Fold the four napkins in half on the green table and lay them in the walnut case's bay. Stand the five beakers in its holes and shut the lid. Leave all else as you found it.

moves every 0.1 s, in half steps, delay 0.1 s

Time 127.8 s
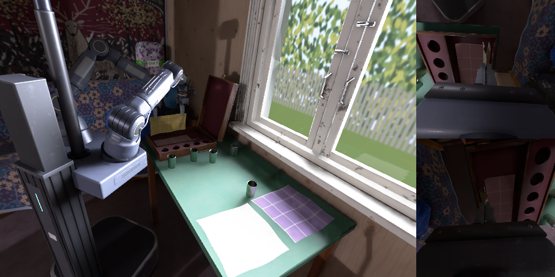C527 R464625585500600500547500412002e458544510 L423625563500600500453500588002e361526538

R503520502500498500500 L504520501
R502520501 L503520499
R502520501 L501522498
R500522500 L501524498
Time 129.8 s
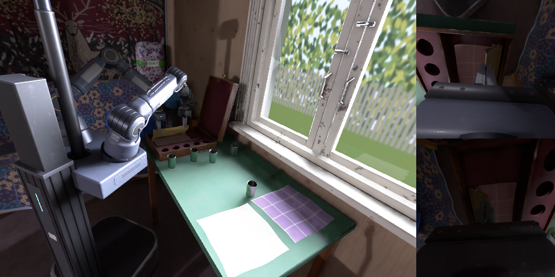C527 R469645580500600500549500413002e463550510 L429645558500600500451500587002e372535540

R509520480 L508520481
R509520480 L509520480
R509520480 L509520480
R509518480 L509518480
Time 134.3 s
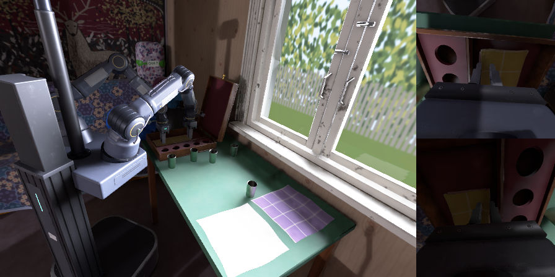C527 R479655563500600500549500413018e472547502 L439655541500600500451500587018e385540533

R499474494 L497474498500502500500
R498486496
hold
hold
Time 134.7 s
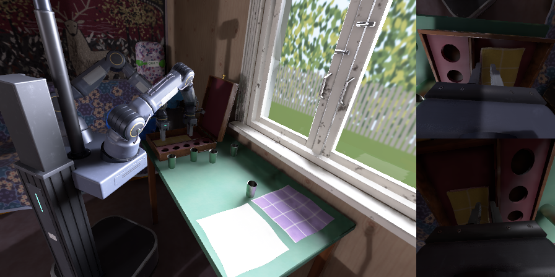C527 R479650562500600500548500412021e472543500 L439651540500600500452500588021e383537533

hold
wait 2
R498484492500504500505 L496484499500504500505
R500470486500508500509 L494470498500508500509
R500464483500512500500 L491464499501512498500
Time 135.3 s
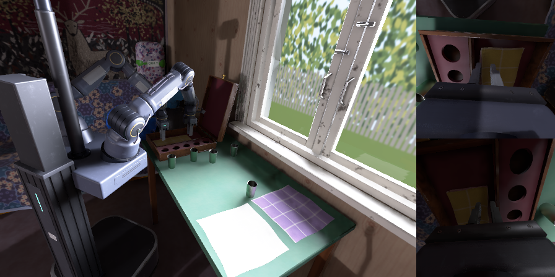C527 R479649561500600500546500411021e472543500 L438649540500600500454500589021e382537533

R501470481500512500512 L489472498500512500512
R500478478500514500500 L491478499500514500500
R500482476500516500503 L492484497500516500503
R500484471500518500500 L491484499500518500500
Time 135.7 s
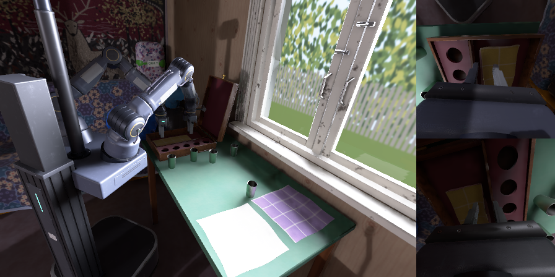C527 R480644557500600500538500407036e472537496 L437644540500600500462500593036e379533533

R501486467500520500500 L490486500500520500500
R502486462500524500500 L490486500500524500500
R500486461500526500505 L493488500500526500505
R499486458500528500500 L493488500500528500500
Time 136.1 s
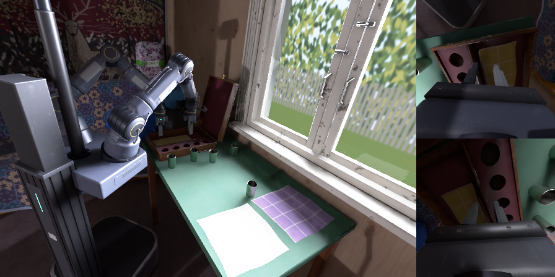C527 R480641551500600500523500403041e471532492 L436641540500600500477500597041e376531533

R501488457500528500500 L493488500500528500500
R499490456498528499500 L492488502500528500500
R497490454498528499504 L493490503500528500504e486504517
R495490458500528500500 L496492502500528500500
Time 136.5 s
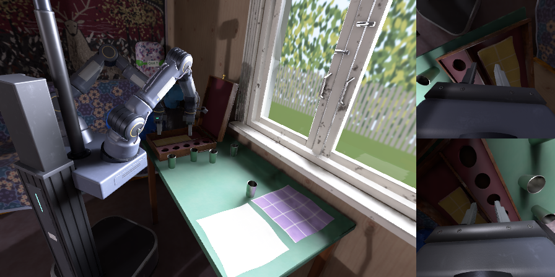C527 R481639542500600500503500400045e470527486 L434639541500600500497500600045e374531535

R497490459500526500500 L497492501500526500500
R495492461500524500500 L500492500500524500500
R495492465500522500503 L500494500500522500503
R493494471500518500500 L499496502500518500500
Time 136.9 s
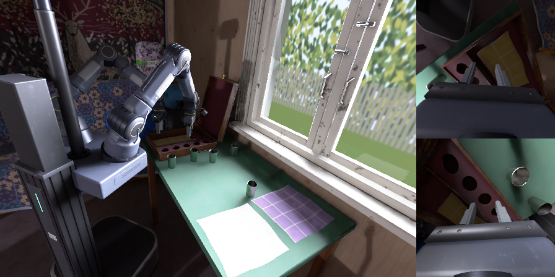C527 R480637534500600500485500401048e469522481 L435637541500600500515500599048e372532537

R494496477500514500500 L497496501500514500500
R494496484500510500500 L497496501501512498500
R496496488500508500500 L498496499
L498498499500504500500
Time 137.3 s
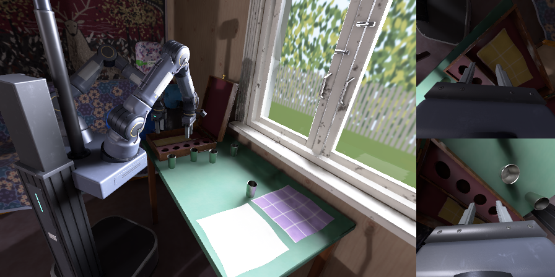C527 R480637530500600500475500403048e468519478 L435637541500600500525500597048e371532538

hold
hold
hold
B500499499
B499495492
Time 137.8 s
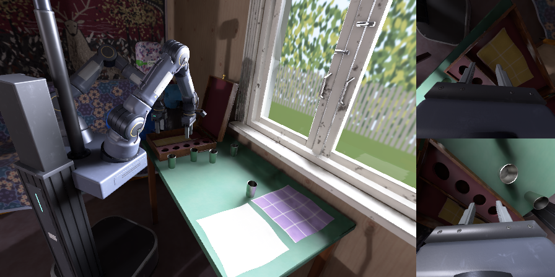C527 R480637529500600500474500403048e468519478 L435637541500600500526500596048e371532538

B497488478
B495479461
B492472447
R502500497500500500500 B490466437
